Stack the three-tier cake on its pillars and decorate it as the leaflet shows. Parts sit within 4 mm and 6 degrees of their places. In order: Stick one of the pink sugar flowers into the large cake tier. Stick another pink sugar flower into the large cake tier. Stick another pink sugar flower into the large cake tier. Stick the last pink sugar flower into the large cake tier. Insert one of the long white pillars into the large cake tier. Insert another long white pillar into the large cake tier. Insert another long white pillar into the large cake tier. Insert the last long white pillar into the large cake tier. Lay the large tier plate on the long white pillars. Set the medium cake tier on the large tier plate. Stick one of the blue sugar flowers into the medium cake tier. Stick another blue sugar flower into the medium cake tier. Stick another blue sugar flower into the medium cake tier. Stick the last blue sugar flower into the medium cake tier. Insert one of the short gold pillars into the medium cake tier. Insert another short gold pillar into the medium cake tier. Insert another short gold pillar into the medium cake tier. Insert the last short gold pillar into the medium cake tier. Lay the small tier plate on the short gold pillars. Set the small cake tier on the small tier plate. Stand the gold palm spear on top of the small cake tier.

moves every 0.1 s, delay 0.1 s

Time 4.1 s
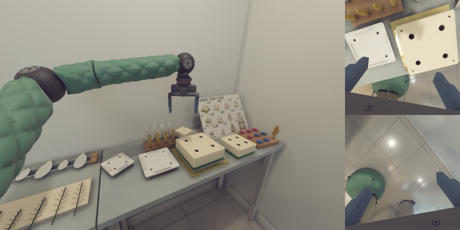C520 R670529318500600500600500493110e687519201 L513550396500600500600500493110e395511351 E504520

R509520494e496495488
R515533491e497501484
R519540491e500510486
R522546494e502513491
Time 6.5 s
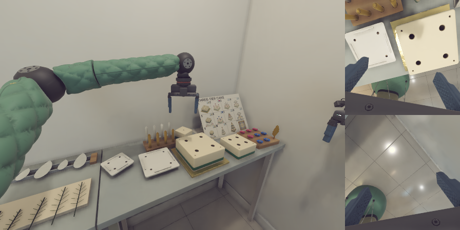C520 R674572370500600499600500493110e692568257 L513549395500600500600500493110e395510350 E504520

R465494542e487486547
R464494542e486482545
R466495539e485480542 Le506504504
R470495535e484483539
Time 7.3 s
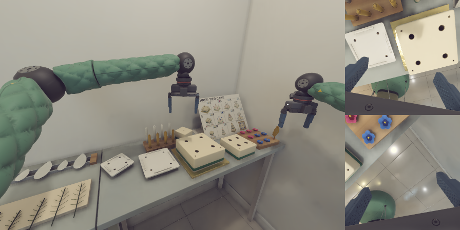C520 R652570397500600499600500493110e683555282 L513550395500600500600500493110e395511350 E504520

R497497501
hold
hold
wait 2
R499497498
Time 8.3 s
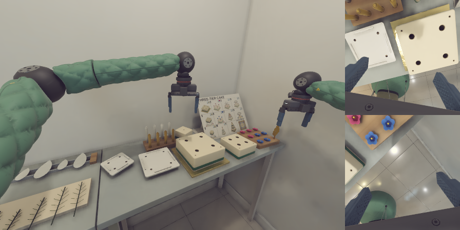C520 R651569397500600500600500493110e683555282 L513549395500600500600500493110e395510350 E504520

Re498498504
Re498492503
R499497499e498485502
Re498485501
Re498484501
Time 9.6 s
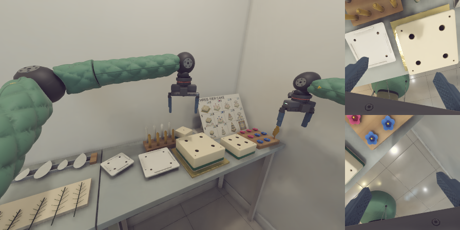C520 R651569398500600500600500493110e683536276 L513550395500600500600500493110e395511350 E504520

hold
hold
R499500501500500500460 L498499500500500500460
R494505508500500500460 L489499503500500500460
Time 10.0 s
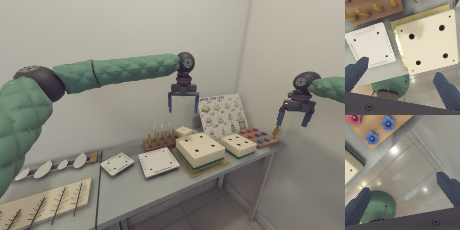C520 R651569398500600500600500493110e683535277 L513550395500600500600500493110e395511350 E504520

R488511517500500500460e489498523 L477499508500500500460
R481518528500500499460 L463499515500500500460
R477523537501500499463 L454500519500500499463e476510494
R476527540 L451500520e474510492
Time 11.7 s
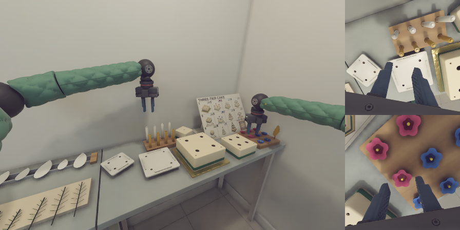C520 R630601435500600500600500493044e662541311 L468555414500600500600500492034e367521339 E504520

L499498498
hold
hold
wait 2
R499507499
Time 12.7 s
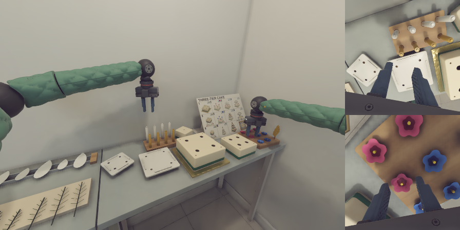C520 R630606435500600500600500493044e662543312 L468555414500600500600500492034e367521339 E504520

R499503499
hold
hold
R499498499500500500481
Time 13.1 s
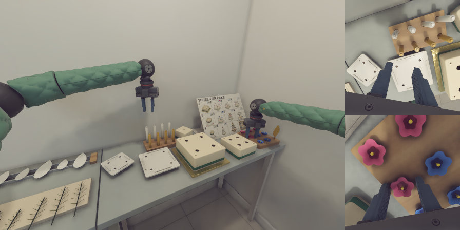C520 R630608435500600500600500493044e662544312 L468555414500600500600500492034e367521339 E504520

hold
hold
hold
hold
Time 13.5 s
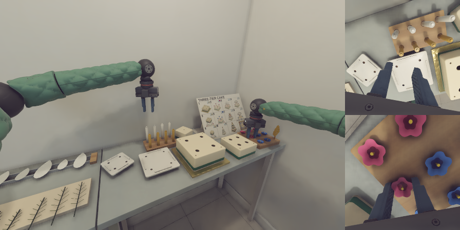C520 R630608435500600500600500493030e662544312 L468555414500600500600500492034e367521339 E504520

hold
hold
R499486499e493496506
R498472498e493490505
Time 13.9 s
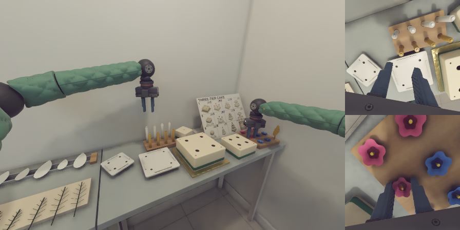C520 R630607435500600500600500493028e662543312 L468555414500600500600500492034e367521339 E504520

R492456497e491485507
R483452495e490485507
R469456492e488485509
R456466490500499500500e487488511
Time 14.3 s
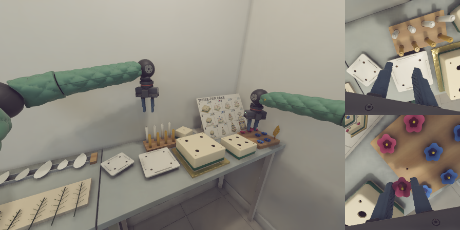C520 R624590434500600500600500493028e661535311 L468555414500600500600500492034e367521339 E504520

R447477488e486490512
R445485487500499500500
R442490485500499500500
R442494485
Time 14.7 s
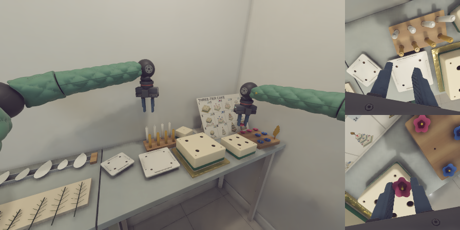C520 R602583428501600500600499495028e658531314 L468555414500600500600500492034e368521339 E504520

R443495486500498500500
R442496486e479495519
R442495486
R442495486500499501500
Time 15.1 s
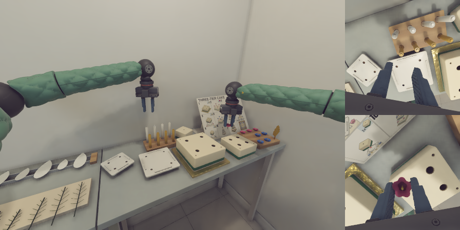C520 R578582423501600500600499497028e651528319 L468555414500600500600500492034e368521339 E504520

R443495486
R444496486500498501500e473496522
R443495486
R443495485500499500500
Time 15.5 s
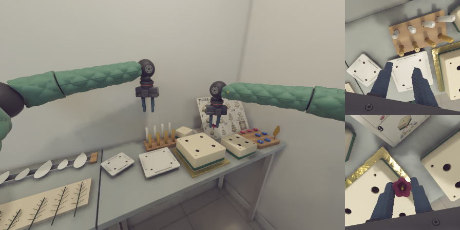C520 R555581418500600500600500499028e643525325 L468555414500600500600500492034e368521339 E504520

R443495485500499500500
R444496486e466496522
R443497486500499500500e463496523
R445498487500499500500e463498522
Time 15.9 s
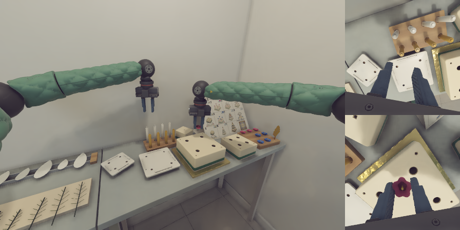C520 R531579412501600500600499500028e631522333 L468555414500600500600500492034e368521339 E504520

R450501487500498501500e466501520
R456503488
R472506492
R484509495
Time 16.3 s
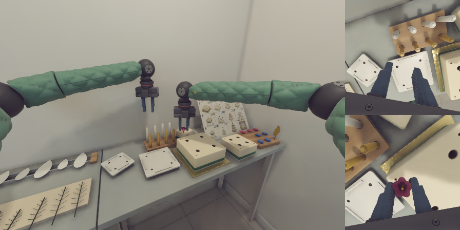C520 R514581408500600500600500502028e620521339 L468555414500600500600500492034e368521339 E504520

R494506497
hold
hold
hold
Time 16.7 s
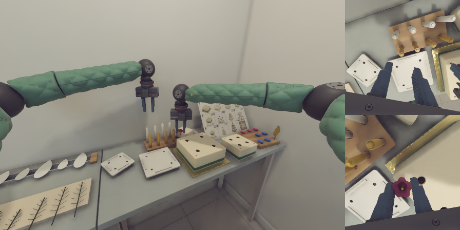C520 R512583407500600500600500502028e619522339 L468555414500600500600500492034e368521339 E504520

hold
R501499499
R502499499 L501498499
hold
hold
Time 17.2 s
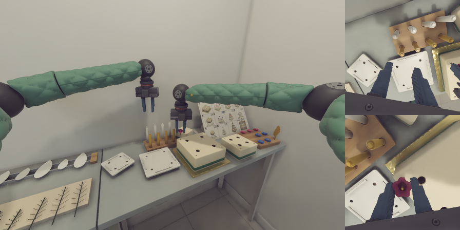C520 R512583407500600500600500502028e619522339 L468555414500600500600500492034e368521339 E504520

hold
R501503496
R501507494
R501510494
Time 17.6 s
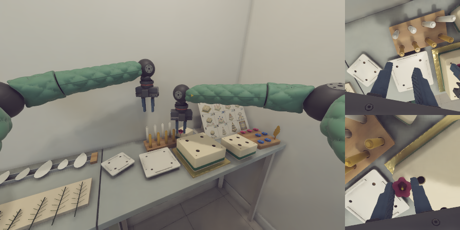C520 R512585406500600500600500502028e620523339 L468555414500600500600500492034e368521339 E504520

R501509496
R501509498
R501508499
R501509499
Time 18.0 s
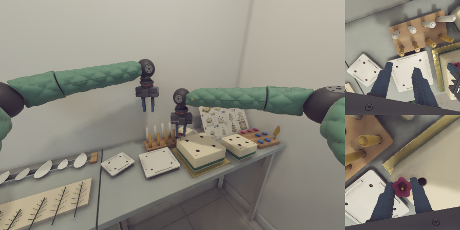C520 R512589406500600500600500502028e620525340 L468555414500600500600500492034e368521339 E504520

R501509499
R501508499
R501505499
hold
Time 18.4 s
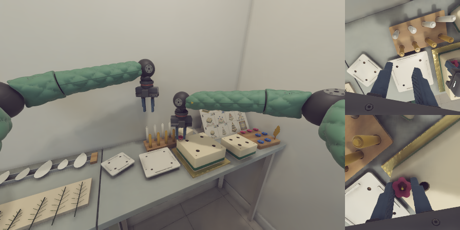C520 R512593406500600500600500502028e621527340 L468555414500600500600500492034e368521339 E504520

hold
hold
R501499498500500500516
hold
hold
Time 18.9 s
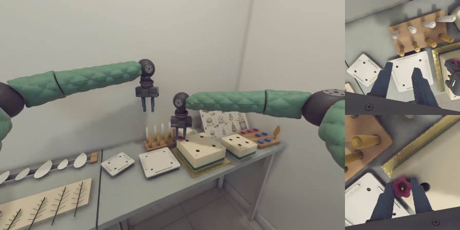C520 R512593405500600500600500502033e621527340 L468555414500600500600500492034e368521339 E504520

hold
hold
hold
R501487500
R504475501e495492500
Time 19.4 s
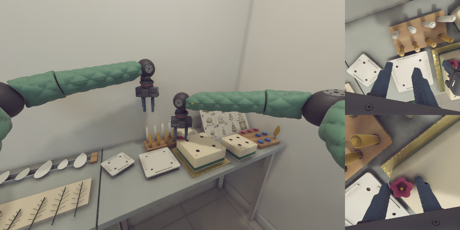C520 R512592405500600500600500502044e621526340 L468555414500600500600500492034e368521339 E504520

R517469505500500500500e503491496
R532472511e512494492
R545483516500501500500
R551492519
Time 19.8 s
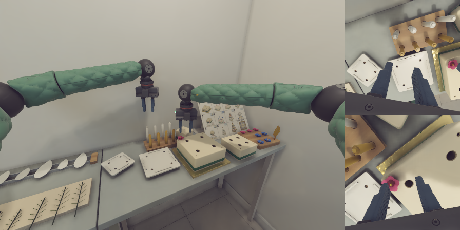C520 R523582410500600500600500501044e626522336 L468555414500600500600500492034e368521339 E504520

R553500520500501500500
R552504520500501500500
R552506519500502500500e517512493
R552506519e515510493
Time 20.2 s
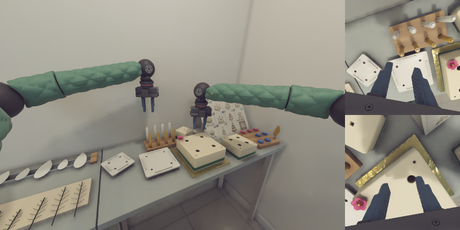C520 R544584419500600500600500500044e636526331 L468555414500600500600500492034e368521339 E504520

R551506519e513511494
R551507519500501499500
R552507520
R552506520501502500500
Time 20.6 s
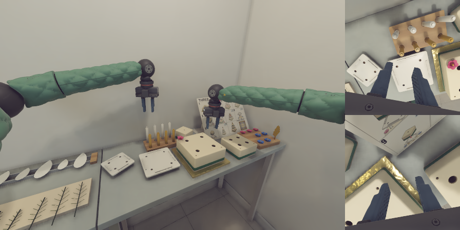C520 R565587427500600499600500498044e643529327 L468555414500600500600500492034e368521339 E504520

R553506520
R552506519e504511500
R551507519500501499500e501509501
R550506519e498510505
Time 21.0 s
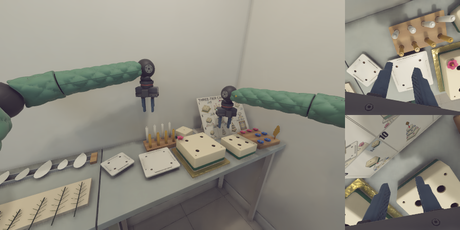C520 R587590436500600500600500496044e648533324 L468555414500600500600500492034e368521339 E504520

R550507519500501500500e498513505
R550507519501501500500e496513508
R551508519501502499500
R550509519
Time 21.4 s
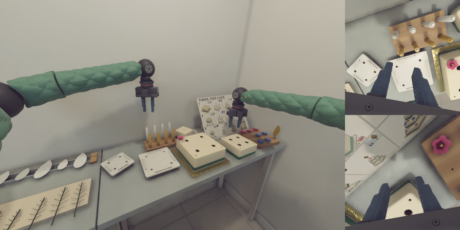C520 R605593443500600500600500495044e649535323 L468555414500600500600500492034e368521339 E504520

R544510517500501500500
R536511514
R523511508
R513510504
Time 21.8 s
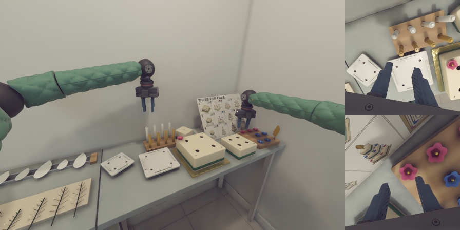C520 R624599450499600499600501494044e648541325 L468555414500600500600500492034e367521339 E504520

R505505501
hold
hold
hold
hold
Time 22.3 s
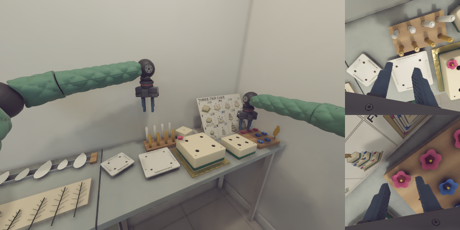C520 R625601451500600500600500494044e648542325 L468555414500600500600500492034e367521339 E504520

hold
R497498499
hold
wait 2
R499506498
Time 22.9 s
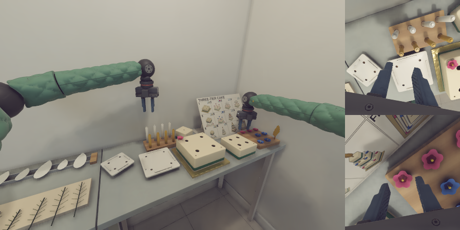C520 R625601451500600500600500494044e648542325 L468555414500600500600500492034e367521339 E504520

R498514498500501499500
R498516499
R499511500
R500506499
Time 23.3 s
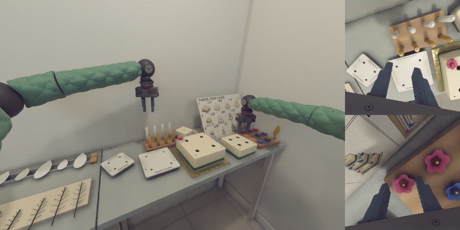C520 R624607451501600499600499493044e648544326 L468555414500600500600500492034e367521339 E504520

R500503498
hold
R499499499
R499498499500500500481
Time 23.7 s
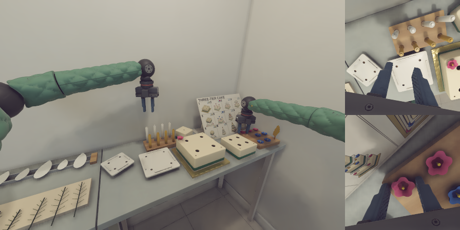C520 R624608451501600500600499493044e648545326 L468555414500600500600500492034e367521339 E504520

hold
hold
hold
hold
